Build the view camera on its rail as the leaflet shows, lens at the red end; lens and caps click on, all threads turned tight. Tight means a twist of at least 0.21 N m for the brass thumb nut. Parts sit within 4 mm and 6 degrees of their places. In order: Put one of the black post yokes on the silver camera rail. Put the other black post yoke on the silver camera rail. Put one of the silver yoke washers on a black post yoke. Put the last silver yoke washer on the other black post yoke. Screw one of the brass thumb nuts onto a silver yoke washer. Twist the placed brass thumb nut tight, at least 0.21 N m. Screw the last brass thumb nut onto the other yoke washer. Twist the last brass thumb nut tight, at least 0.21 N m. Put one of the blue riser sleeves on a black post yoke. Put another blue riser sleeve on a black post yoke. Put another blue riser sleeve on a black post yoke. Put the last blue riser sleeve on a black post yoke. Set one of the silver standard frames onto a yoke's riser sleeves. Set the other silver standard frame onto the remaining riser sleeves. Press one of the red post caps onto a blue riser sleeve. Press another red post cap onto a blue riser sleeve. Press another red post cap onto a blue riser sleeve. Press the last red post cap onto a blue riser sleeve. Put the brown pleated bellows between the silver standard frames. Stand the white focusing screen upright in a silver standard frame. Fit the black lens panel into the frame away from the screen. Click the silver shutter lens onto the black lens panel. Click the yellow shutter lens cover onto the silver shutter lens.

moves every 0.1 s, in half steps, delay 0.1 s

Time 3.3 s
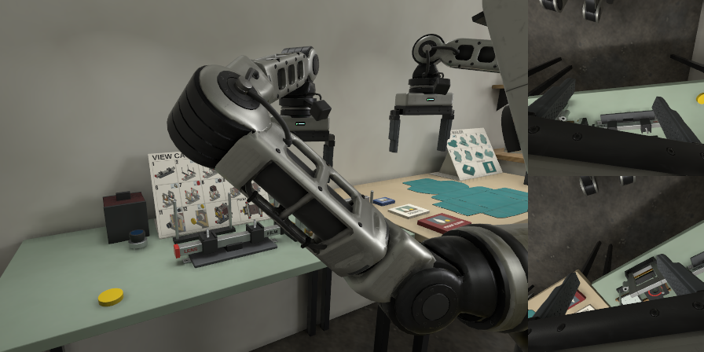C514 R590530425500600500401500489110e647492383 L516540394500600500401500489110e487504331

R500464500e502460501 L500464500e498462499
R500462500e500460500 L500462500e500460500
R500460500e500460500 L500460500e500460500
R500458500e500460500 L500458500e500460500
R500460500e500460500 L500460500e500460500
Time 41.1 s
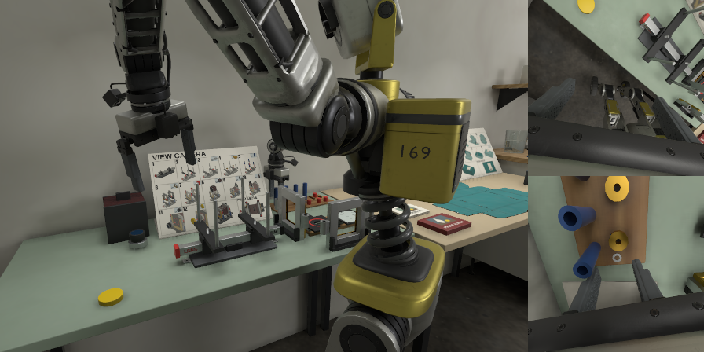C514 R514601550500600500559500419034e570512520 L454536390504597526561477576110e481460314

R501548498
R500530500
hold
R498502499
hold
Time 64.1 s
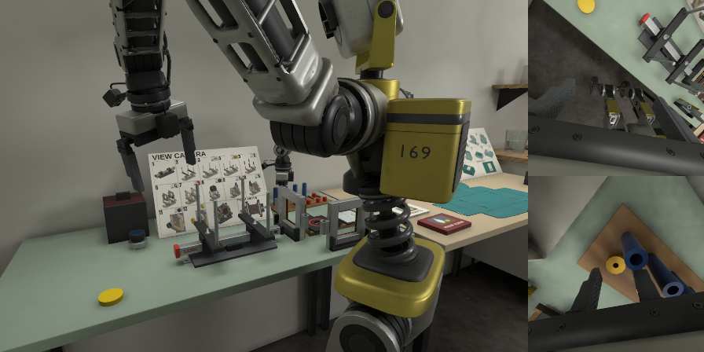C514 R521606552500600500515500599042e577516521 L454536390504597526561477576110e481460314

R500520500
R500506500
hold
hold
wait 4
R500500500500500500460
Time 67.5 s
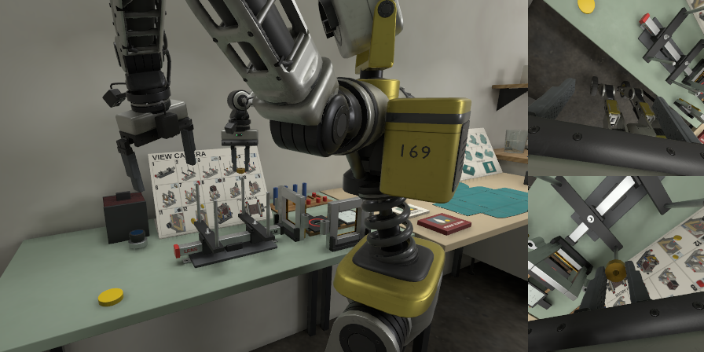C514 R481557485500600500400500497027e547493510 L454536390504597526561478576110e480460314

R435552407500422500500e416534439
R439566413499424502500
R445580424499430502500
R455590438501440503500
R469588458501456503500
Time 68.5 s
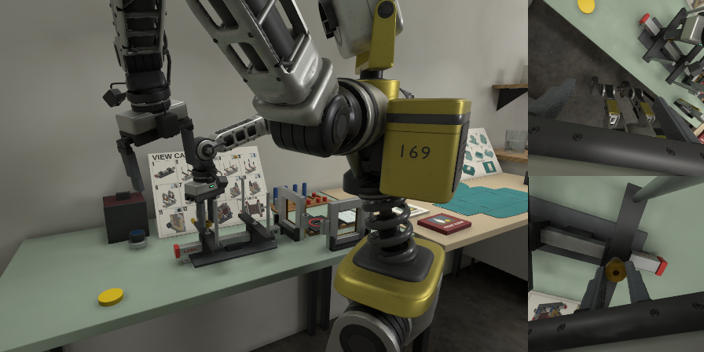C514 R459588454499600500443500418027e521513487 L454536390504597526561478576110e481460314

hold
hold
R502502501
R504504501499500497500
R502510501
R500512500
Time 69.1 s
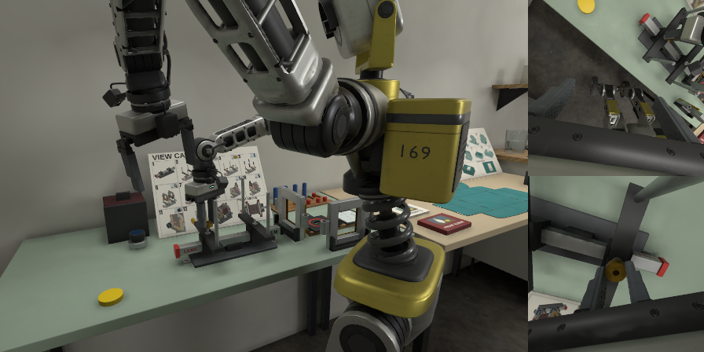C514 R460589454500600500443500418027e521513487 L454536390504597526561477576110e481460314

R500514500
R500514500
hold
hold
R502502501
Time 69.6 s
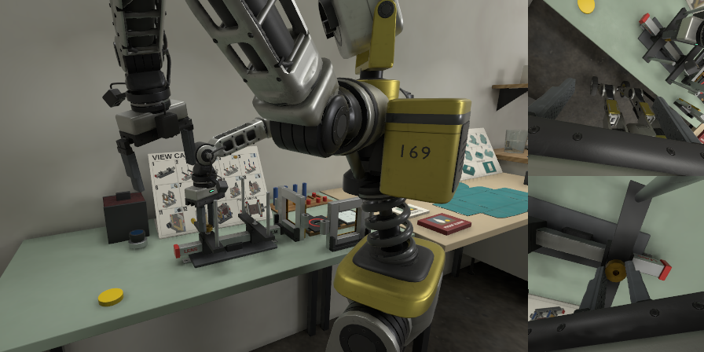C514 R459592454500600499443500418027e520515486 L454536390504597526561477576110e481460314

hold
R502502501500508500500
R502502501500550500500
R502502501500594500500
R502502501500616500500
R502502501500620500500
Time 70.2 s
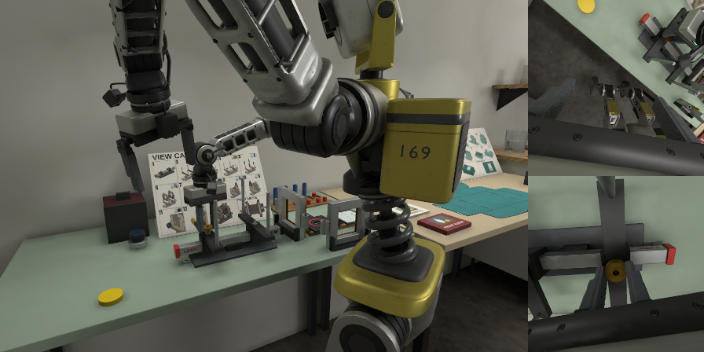C514 R459592454500600499412500452027e520515486 L454536390504597526561477576110e481460314

R502502501500620500500
R502502501500620500500
R502502501500620500500e500492500
R502502501500620500500
R502502501500620500500
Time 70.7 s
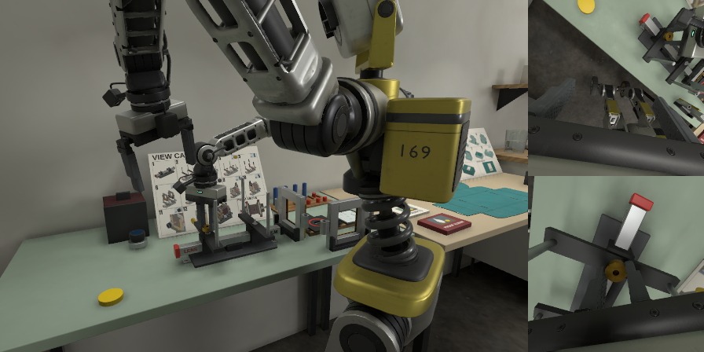C514 R459592454499600500418500557027e520514486 L454536390504597526561477576110e480460314

R503502499500620500500
R503502499500618500500
R503502499500618500500
R503502499500620500500e497492497
R503502499500620500500
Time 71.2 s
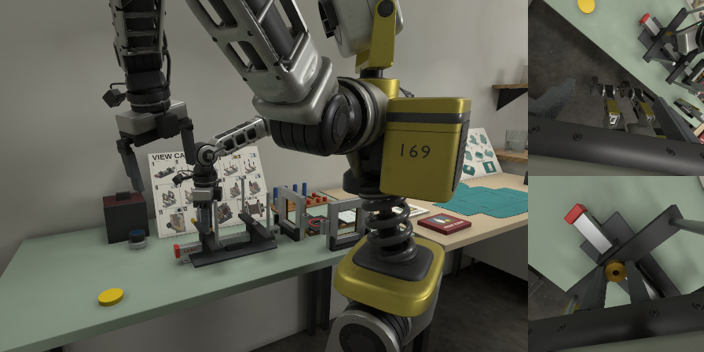C514 R459592454499600500515500599027e520513486 L454536390504597526561477576110e480460314

R500502500500620500500
R500502500500618500500
R500502500500618500500
R500502500500620500500
R500502500500620500500
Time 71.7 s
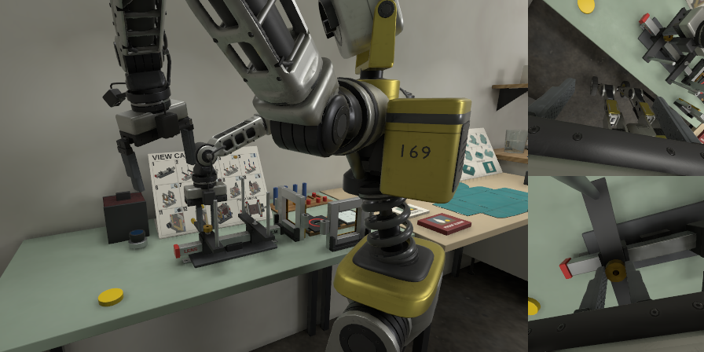C514 R459592454500600501595500531027e519512485 L454536390504597526561477576110e480460314

R500502500500620500500
R500502500500618500500e498486495
R500502500500610500500
R500502500500570500500
R500502500500526500500
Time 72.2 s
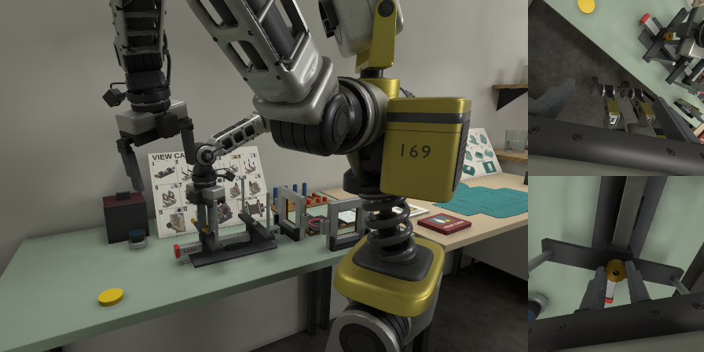C514 R459592454501600500574500433027e519509484 L454536390504597526561477576110e480460314

hold
hold
R500502500500500500510
hold
hold
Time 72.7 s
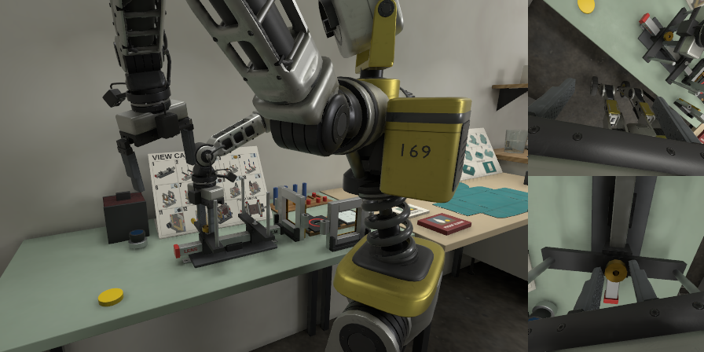C514 R460592454501600500570500429037e519509484 L454536390504597526561477576110e480460314

hold
R500498500499490502500
R500498500499452502500
R502498501500412500500
R502500501501390498500
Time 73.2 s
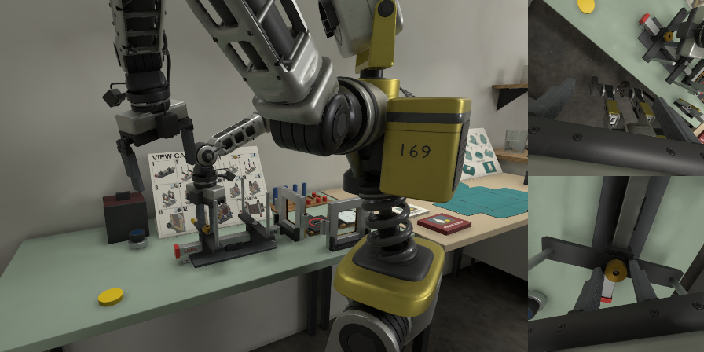C514 R460592454500600500586500448037e519509484 L454536390504597526561477576110e480460314

R500500500500386500500
R498500499500388500500
R500500500500388500500
R500500500500386500500
R500500500499386502500
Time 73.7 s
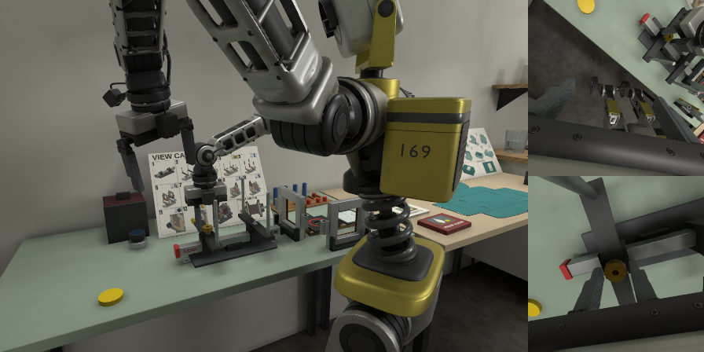C514 R460592454500600500587500548037e519511485 L454536390504597526561477576110e480460314

R500500500499388502500
R500500500500388500500
R500500500500386500500
R500500500500386500500
R500500500500386500500
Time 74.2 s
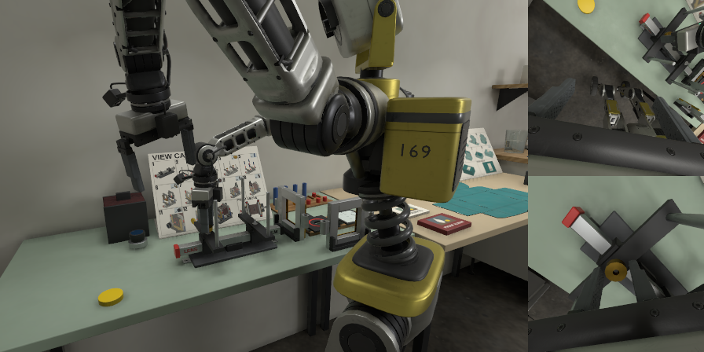C514 R460592454500600499501501600037e520513486 L454536390504597526561477576110e480460314

R500500500500388500500
R500500500500388500500
R500500500500386500500
R500502500500386500500
R500502500500388500500
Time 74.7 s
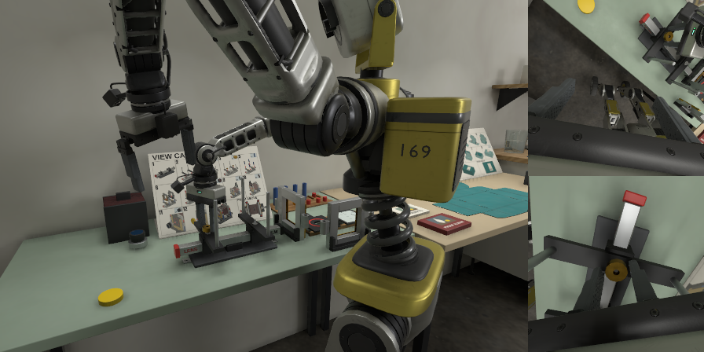C514 R460592454500600499413500550037e520514486 L454536390504597526561477576110e480460314

R500500500500388500500
R500498500500386500500
R500500500500386500500
R500500500500386500500
R500500500500388500500
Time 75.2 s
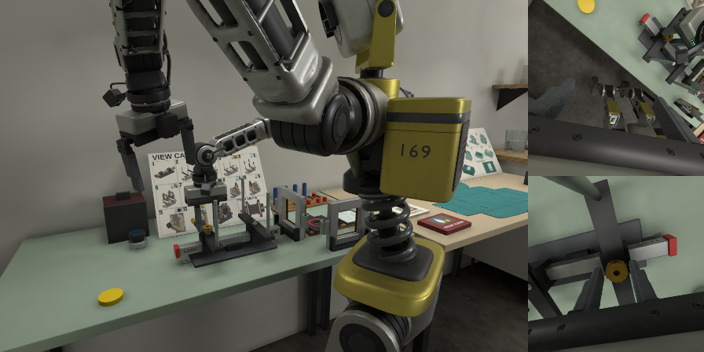C514 R460592454501600500414500449037e520515486 L454536390504597526561477576110e480460314

R500500500500388500500
R500500500500386500500
R500500500500394500500
R500500500500434500500
R500500500500476500500
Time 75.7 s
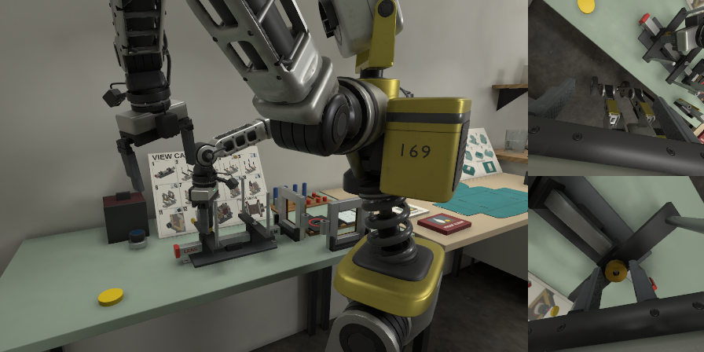C514 R460592454500600500495500400037e521516486 L454536390504597526561477576110e480460314

hold
hold
R500500500500502500493
hold
R500500500500500500493
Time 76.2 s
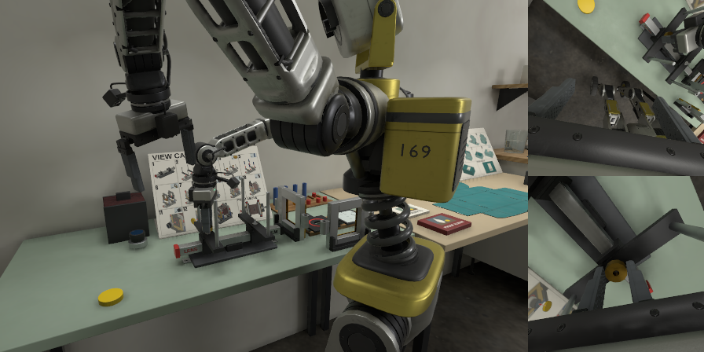C514 R460592454500600500499500400030e521516486 L454536390504597526561477576110e480460314

hold
R500500500500508500493
R500500500500546500500e495490496
R500502500500588500493
R500502500500608500500
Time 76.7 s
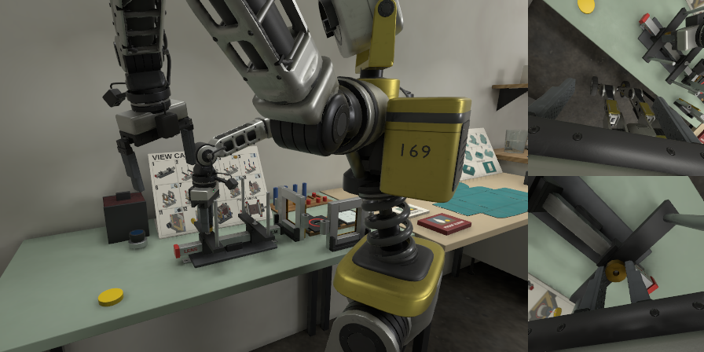C514 R460592454500600500476500403027e520515486 L454536390504597526561477576110e480460314

R500502500500612500500
R500502500500614500500
R500502500500614500500
R502502501500614500500
R502500501500614500500
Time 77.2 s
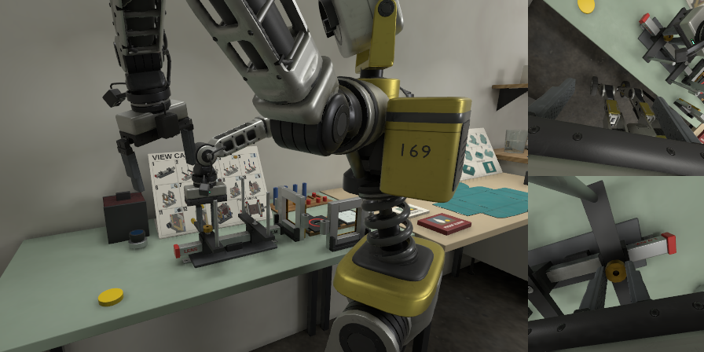C514 R460592454500600500404500472027e520515486 L454536390504597526561477576110e480460314

R502500501498612499500
R502500501500612500500
R502502501500614500500
R502502501500614500500
R502502501500614500500
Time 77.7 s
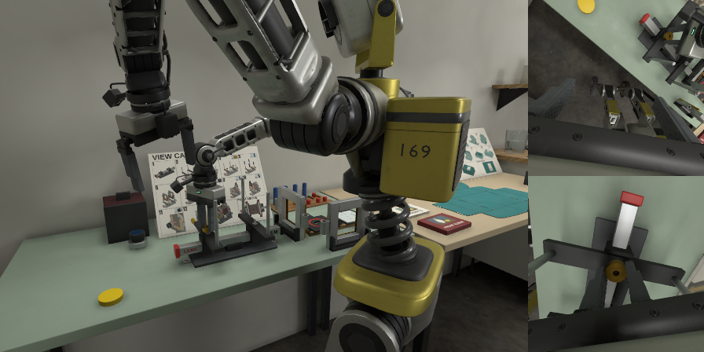C514 R459592454500600500428500570027e520514486 L454536390504597526561477576110e480460314

R502502501500612500500e500492500
R502502501500612500500
R502502501500614500500
R502502501500614500500
R502502501500612500500
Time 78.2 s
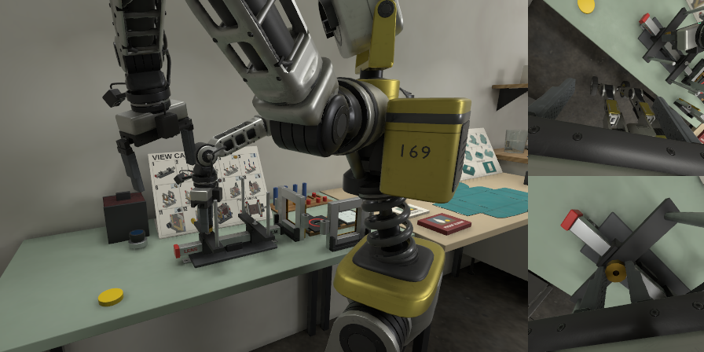C514 R459592454499600500525500597027e520513486 L454536390504597526561477576110e480460314

R503502499500612500500
R503500499500614500500
R503500499500614500500
R503500499500612500500e499488497
R503500499500612500500
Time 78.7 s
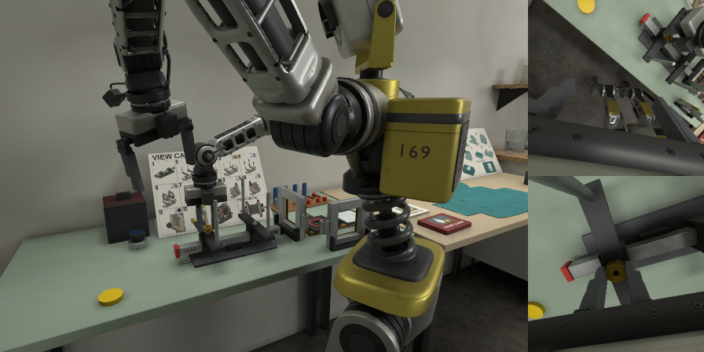C514 R459592454500600501597500526027e520512485 L454536390504597526561477576110e480460314

R503502499500614500500
R501502498500614500500
R501502498500606500500
R501500498500566500500
R500500500500524500500
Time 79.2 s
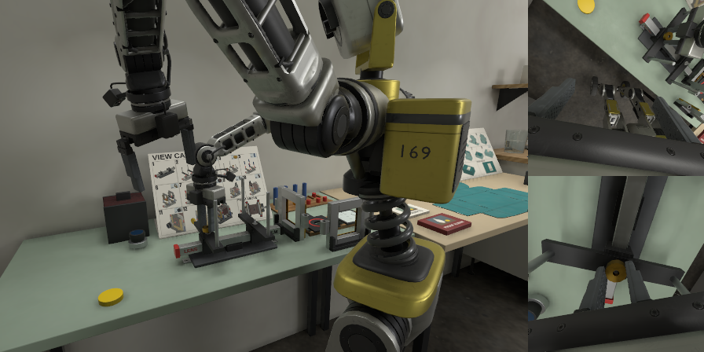C514 R460592454500600501574500433027e519510484 L454536390504597526561477576110e481460314

hold
hold
R500500500500500500510
hold
hold
hold
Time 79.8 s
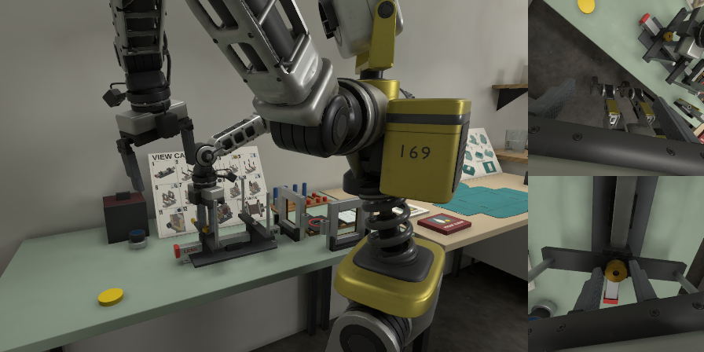C514 R460592454500600501571500430037e519510484 L454536390504597526561477576110e481460314

R500500500500492500500
R500500500500454500500
R500500500500412500500
R500500500500392500500
R500500500500388500500
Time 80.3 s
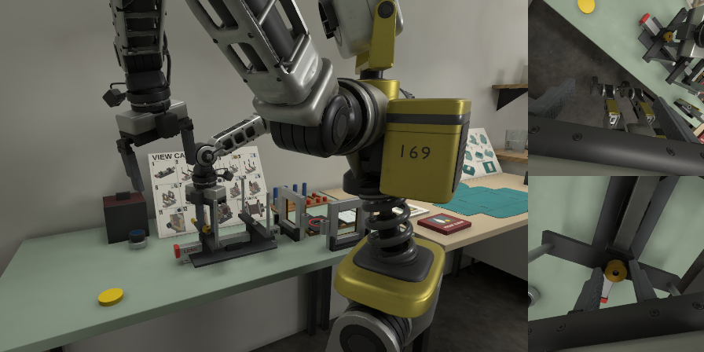C514 R460592454500600501590500457037e519510485 L454536390504597526561477576110e481460314

R500500500500388500500
R500500500500388500500
R500500500500388500500
R500500500500388500500
R500500500500388500500
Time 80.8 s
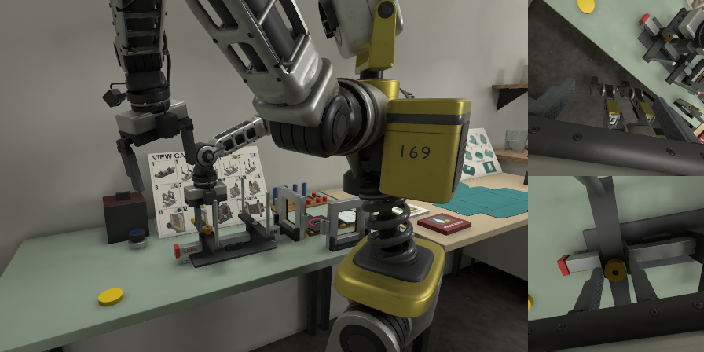C514 R460592454500600500582500557037e520512486 L454536390504597526561477576110e481460314

R500500500500390500500
R500500500500390500500
R500500500500388500500
R500500500500388500500
R500500500500388500500
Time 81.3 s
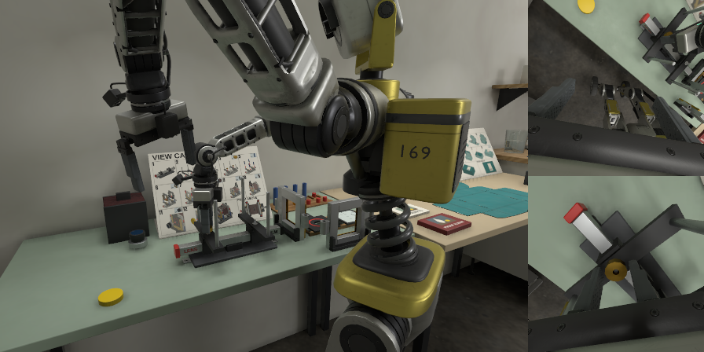C514 R460592454500600500493500600037e520514486 L454536390504597526561477576110e481460314

R500500500500388500500
R500500500500388500500e500498500
R500500500498388499500
R500500500500388500500
R500500500500388500500
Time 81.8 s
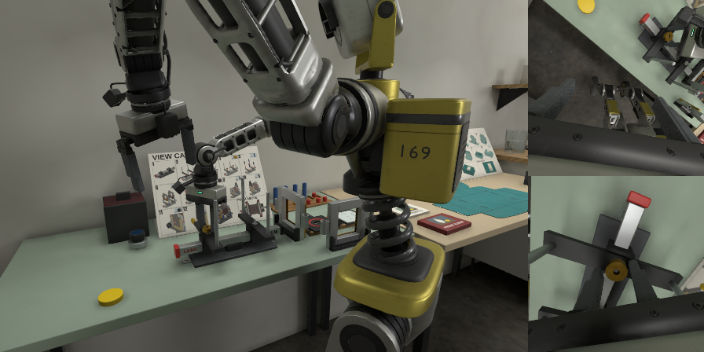C514 R460592454500600499410500544037e520514486 L454536390504597526561477576110e481460314

R500500500500388500500
R500500500500388500500
R500500500500388500500
R500500500500390500500
R500500500500390500500
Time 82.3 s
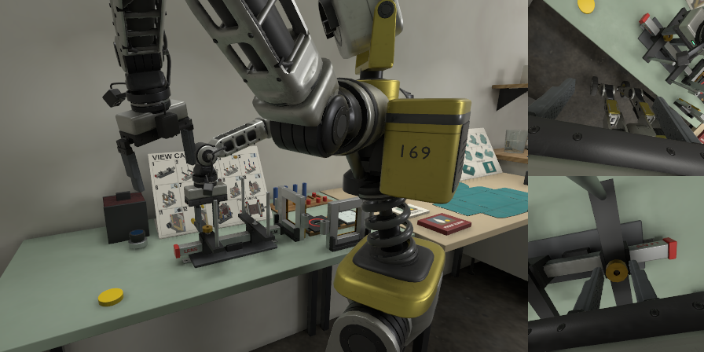C514 R460592454500600500417500444037e521515486 L454536390504597526561477576110e481460314

R500500500500388500500
R500500500500396500500
R499500502500434500500
hold
hold
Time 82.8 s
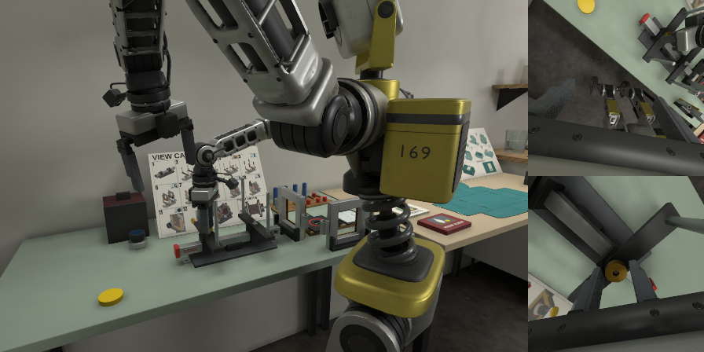C514 R460592454500600500492500400037e521516486 L454536390504597526561477576110e481460314

hold
R501500498500500500493
hold
hold
R500500500500500500493
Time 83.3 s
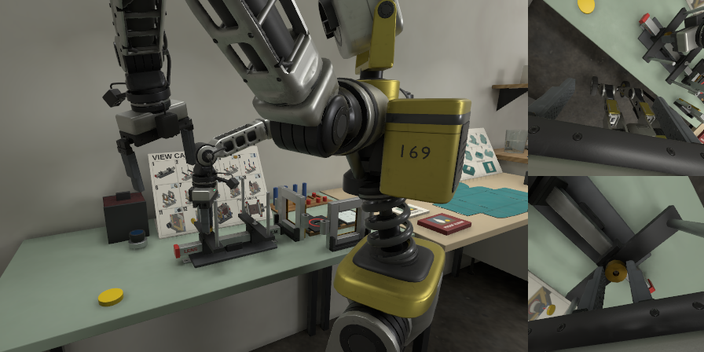C514 R460592454500600500494500400030e521516486 L454536390504597526561477576110e481460314

hold
hold
R500500500500526500500
R500500500500570500493
R500500500500600500500e495490496
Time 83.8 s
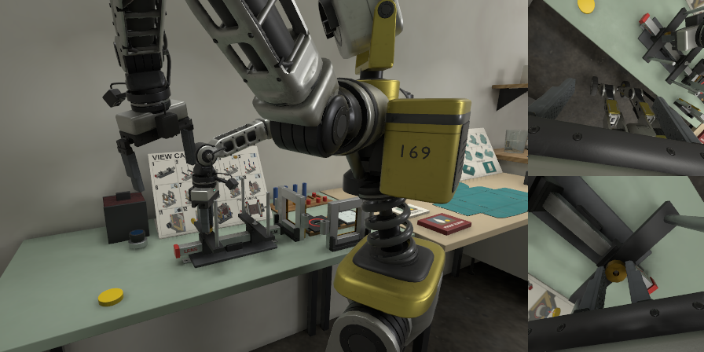C514 R460592454500600500479500402027e521516486 L454536390504597526561477576110e481460314

R500500500500610500500
R500500500500612500500
R499500502500612500500
R499500502500612500500
R501500503500612500500
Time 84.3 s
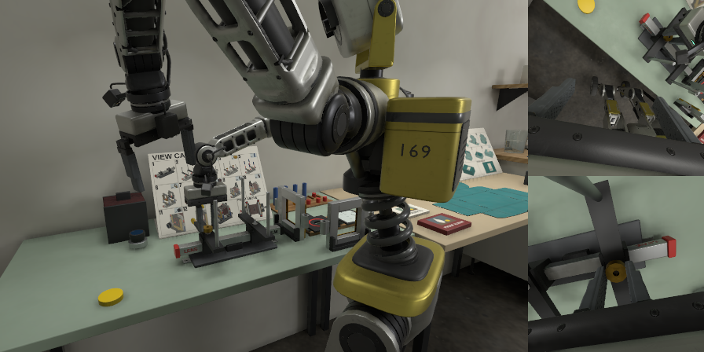C514 R460592454500600499406500467027e520515486 L454536390504597526561477576110e480460314

R501500503500612500500
R501500503500612500500
R501500503500612500500
R502500501500612500500
R502500501500612500500
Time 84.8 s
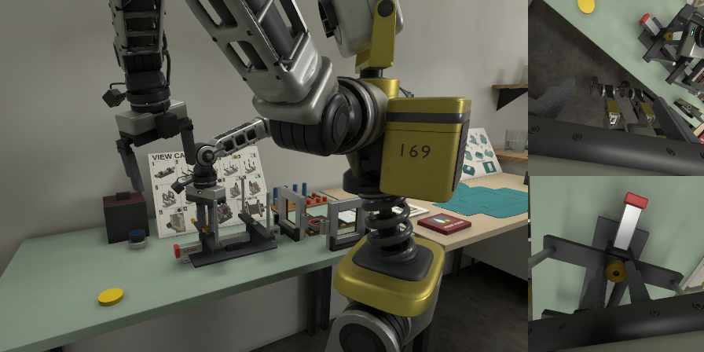C514 R459592454500600500424500565027e520514486 L453536390504597526561477576110e480460314

R502500501500612500500
R504500501500612500500
R504500501498612499500
R504500501498612499500e498488499
R503500499500612500500
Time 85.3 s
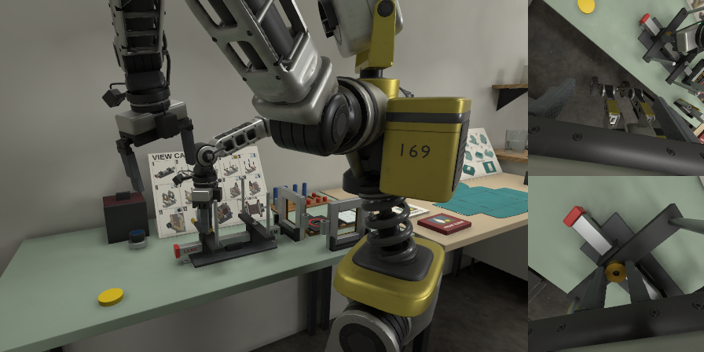C514 R459592454499600500517500598027e520514486 L453536390504597526561477576110e480460314

R503500499500612500500
R503500499500612500500
R503500499498612499500
R503500499498612499500
R503500499498612499500
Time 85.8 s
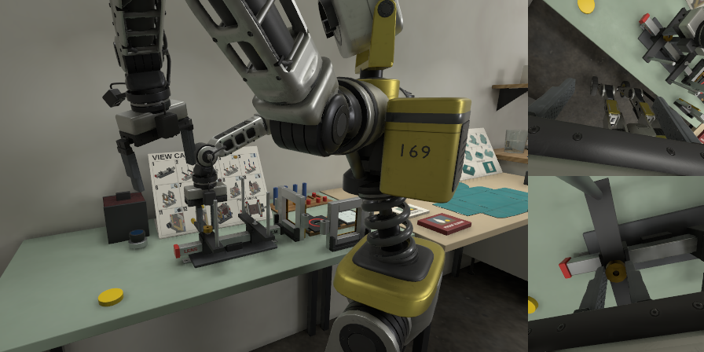C514 R459592454499600501594500534027e520511485 L454536390504597526561477576110e480460314

R503500499500612500500
R501500498500612500500
R501500498500612500500
R501500498500586500500
R501500498500542500500
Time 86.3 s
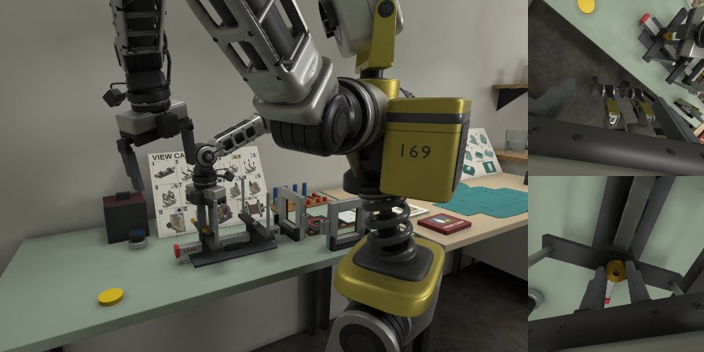C514 R460592454500600501578500438027e519510485 L454536390504597526561477576110e480460314

hold
hold
R501500498500500500510
hold
R500500500
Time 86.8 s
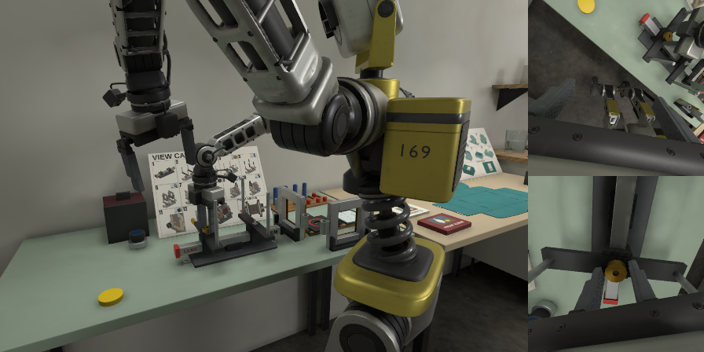C514 R460592454500600501571500430037e519510484 L454536390504597526561477576110e480460314

hold
R499500502500492500500
R499500502500450500500
R500500500500406500500
R500500500500386500500
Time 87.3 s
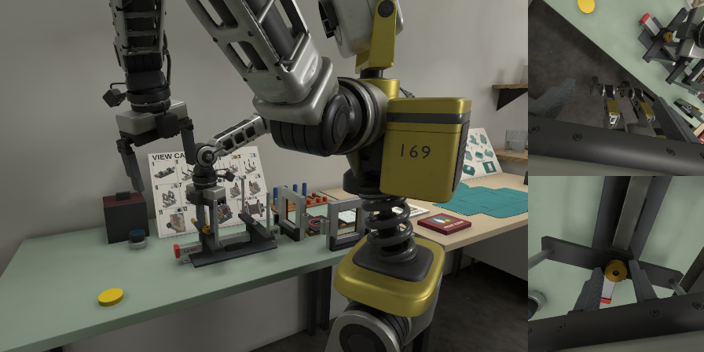C514 R460592454500600501587500450037e519510485 L454536390504597526561477576110e480460314

R500500500500382500500
R500500500500382500500
R500500500500382500500
R500500500500380500500
R500500500500380500500
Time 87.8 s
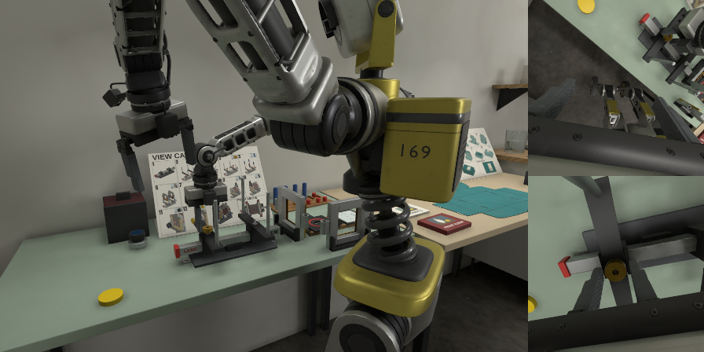C514 R460592454500600500584500554037e520512486 L454536390504597526561477576110e480460314

R500500500500382500500
R500500500500382500500
R500500500500380500500
R500500500500380500500
R500500500500382500500
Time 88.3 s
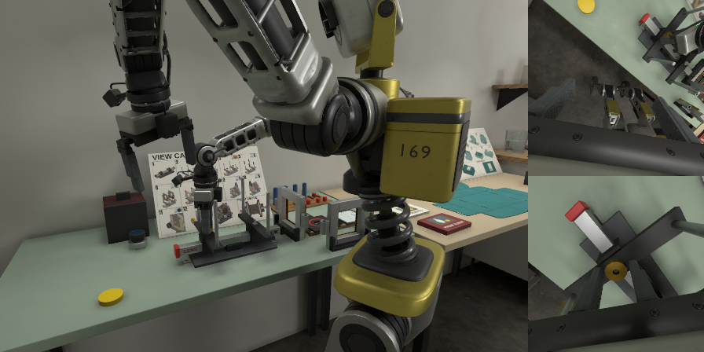C514 R460592454500600500488500599037e520514486 L454536390504597526561477576110e480460314

R500500500500382500500
R500500500500380500500
R500500500500380500500
R500500500500382500500
R500500500500382500500
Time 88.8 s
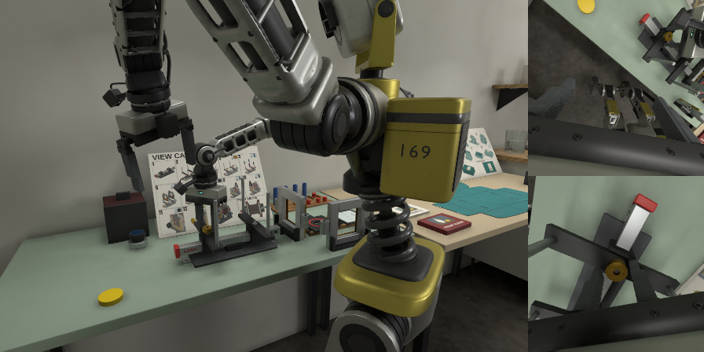C514 R460592454500600500406500534037e520515486 L454536390504597526561477576110e480460314

R500500500500382500500
R500500500500380500500
R500500500500380500500
R500500500500382500500e500496500
R500500500500382500500
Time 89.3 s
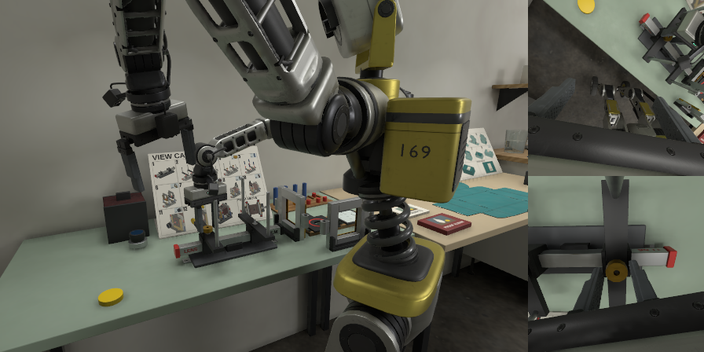C514 R460592454500600500428500431037e521516486 L454536390504597526561477576110e480460314

R500500500500388500500
R500500500500430500500
R500500500500474500500
hold
hold
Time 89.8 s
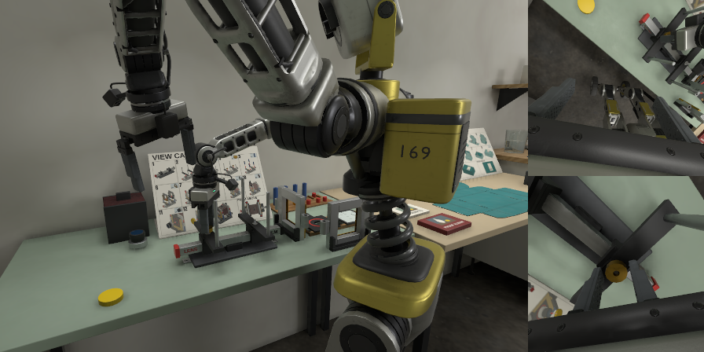C514 R460592454500600500485500401037e521516486 L454536390504597526561477576110e481460314

R500500500500502500493
hold
R500500500500500500493
hold
R500500500500508500500
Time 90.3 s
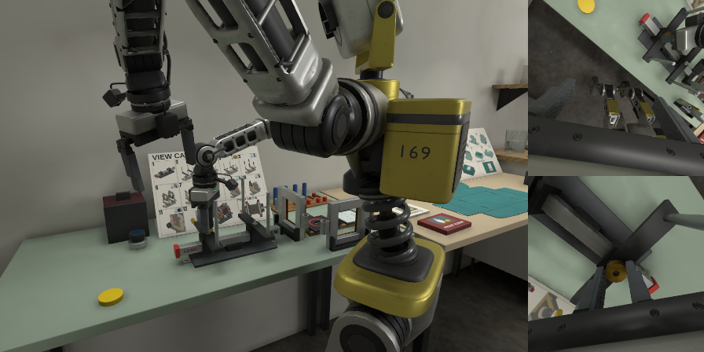C514 R460592454500600500484500401028e521516486 L454536390504597526561477576110e481460314

R500500500500550500500
R500500500500594500493
R499500502500614500500
R499500502500618500500
R499500502500620500500
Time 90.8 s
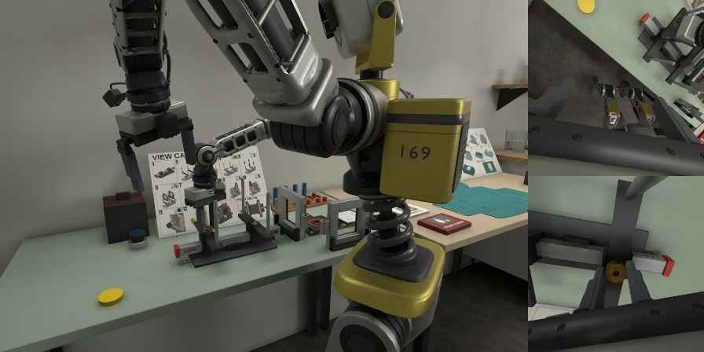C514 R460592454500600500425500434028e520516486 L454536390504597526561477576110e481460314

R499500502500620500500e500494500
R501500503500620500500
R501500503500620500500
R501500503500618500500
R501500503501618498500
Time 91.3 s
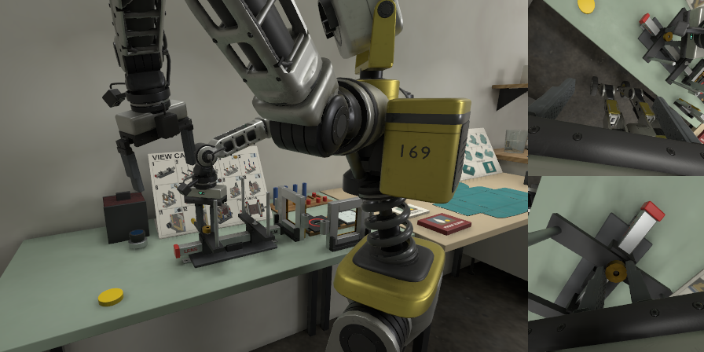C514 R459592454500600499407500538028e520515486 L453536390504597526561477576110e481460314

R503500503501620498500
R504500501500620500500e496492499
R504500501500620500500
R504500501500618500500
R504500501499618497500
